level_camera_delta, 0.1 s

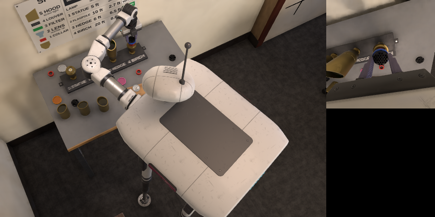R -106 1567 1135, 0 100 -1, 88 0 48, 40. Base. Camera 1719, 4 91 41, 100 -5 0

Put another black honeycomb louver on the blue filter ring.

R500501500500500500513 B500500500
